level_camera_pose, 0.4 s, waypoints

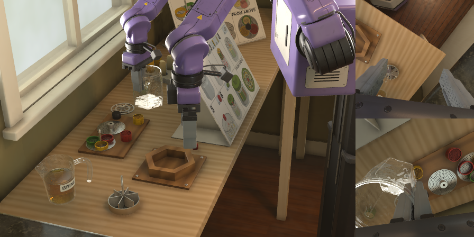R -142 801 1673, 0 100 0, -56 0 -83, 8. L 8 673 1161, 0 100 0, 4 0 -100, 94. Base. Camera 944, -1 48 88, 100 3 0
R464700668500600500444500417008 L502668540500600500504500400094 B500500500

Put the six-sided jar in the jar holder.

R470696629499600499410499457000
